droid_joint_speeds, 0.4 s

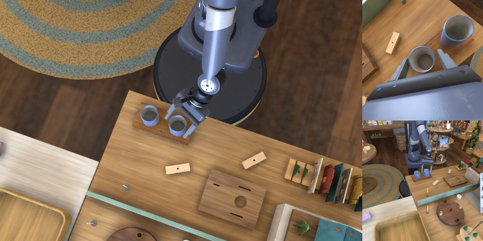R joints -21 21 119 109 -26 102, 465 55 61, 58 -22 -78, -33 -94 2, 76. Torso joints 458. Base. Camera 739 207 1374, -22 -11 -97, -44 90 0

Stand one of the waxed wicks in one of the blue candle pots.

[0.01, -0.26, -0.03, 0.32, -0.03, -0.53, 0.31, 0.000, 0.000, 0.000, 0.000]
